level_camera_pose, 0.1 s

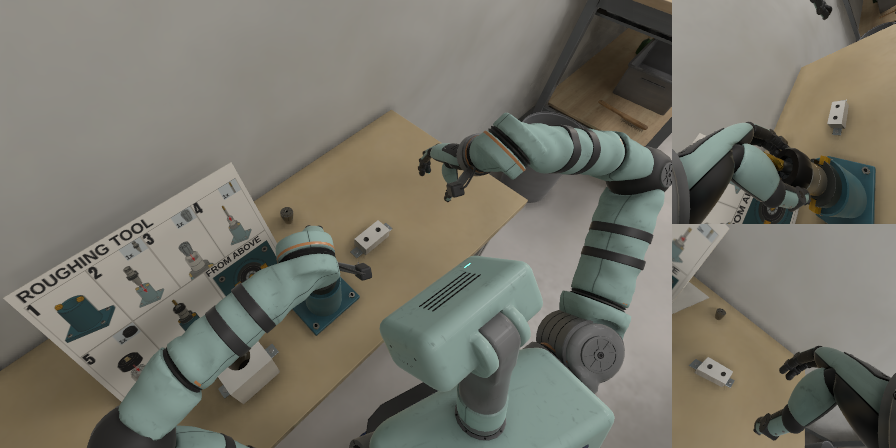R 174 569 466, 0 100 0, -45 0 89, 60, tips 13 3 105, 20 76 106, 6 76 105. L -50 624 335, 0 100 0, 14 0 -99, 46, tips 12 -8 105, 20 -67 106, 5 -67 105. Camera 816, -2 83 55, 100 3 0
R543642367500600500455500589060t500500500i500500500m500500500 L488656334500600500514500401046t500500500i500500500m500500500

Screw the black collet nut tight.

R544642367500600500455500589060t500499500 L488656334500600500544500410044t501498500i500501500
